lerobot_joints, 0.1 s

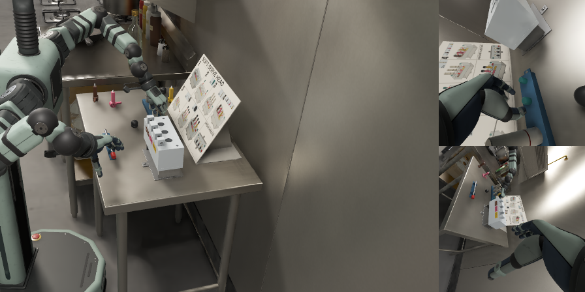R joints 126 102 95 111 84 -43 -138, 343 -382 1133, 33 16 -93, 31 91 27, 81, tips 13 -10 103, 18 89 104, 3 90 105, -11 90 102. L joints 112 68 49 119 31 14 -95, 468 259 912, 13 15 -98, -73 69 0, 20, tips 12 -17 104, 12 -62 105, 5 -37 62, -8 -33 56. Torso joints 765. Base. Camera 501 -1496 1954, 11 82 -56, 99 -6 10
{"right_j1.pos": 125.7, "right_j2.pos": 101.9, "right_j3.pos": 94.7, "right_j4.pos": 110.6, "right_j5.pos": 84.3, "right_j6.pos": -43.3, "right_j7.pos": -137.6, "right_grip.pos": 100, "right_thumb_x.pos": 12.5, "right_thumb_y.pos": -10.4, "right_thumb_z.pos": 103.3, "right_index_x.pos": 17.7, "right_index_y.pos": 89.0, "right_index_z.pos": 104.3, "right_middle_x.pos": 3.3, "right_middle_y.pos": 89.7, "right_middle_z.pos": 105.3, "right_ring_x.pos": -10.5, "right_ring_y.pos": 89.9, "right_ring_z.pos": 102.2, "left_j1.pos": 111.8, "left_j2.pos": 68.4, "left_j3.pos": 49.4, "left_j4.pos": 119.4, "left_j5.pos": 31.4, "left_j6.pos": 13.9, "left_j7.pos": -95.2, "left_grip.pos": 24, "left_thumb_x.pos": 12.2, "left_thumb_y.pos": -17.3, "left_thumb_z.pos": 104.5, "left_index_x.pos": 12.4, "left_index_y.pos": -62.2, "left_index_z.pos": 105.2, "left_middle_x.pos": 5.3, "left_middle_y.pos": -36.7, "left_middle_z.pos": 62.2, "left_ring_x.pos": -8.5, "left_ring_y.pos": -33.5, "left_ring_z.pos": 55.6, "t1.pos": 765.5, "forward.pos": 0.0, "left.pos": 0.0, "turn_left.pos": 0.0}

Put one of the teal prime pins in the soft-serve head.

{"right_j1.pos": 125.7, "right_j2.pos": 101.9, "right_j3.pos": 94.7, "right_j4.pos": 110.6, "right_j5.pos": 84.3, "right_j6.pos": -43.3, "right_j7.pos": -137.6, "right_grip.pos": 100, "right_thumb_x.pos": 12.5, "right_thumb_y.pos": -10.3, "right_thumb_z.pos": 103.3, "right_index_x.pos": 17.8, "right_index_y.pos": 89.0, "right_index_z.pos": 104.3, "right_middle_x.pos": 3.3, "right_middle_y.pos": 89.6, "right_middle_z.pos": 105.3, "right_ring_x.pos": -10.6, "right_ring_y.pos": 89.9, "right_ring_z.pos": 102.2, "left_j1.pos": 108.6, "left_j2.pos": 67.5, "left_j3.pos": 48.1, "left_j4.pos": 118.0, "left_j5.pos": 27.2, "left_j6.pos": 15.1, "left_j7.pos": -97.6, "left_grip.pos": 17, "left_thumb_x.pos": 12.2, "left_thumb_y.pos": -21.3, "left_thumb_z.pos": 104.5, "left_index_x.pos": 12.4, "left_index_y.pos": -57.2, "left_index_z.pos": 105.3, "left_middle_x.pos": 4.5, "left_middle_y.pos": -36.7, "left_middle_z.pos": 62.4, "left_ring_x.pos": -8.5, "left_ring_y.pos": -33.4, "left_ring_z.pos": 54.9, "t1.pos": 765.5, "forward.pos": 0.0, "left.pos": -0.1, "turn_left.pos": 0.0}
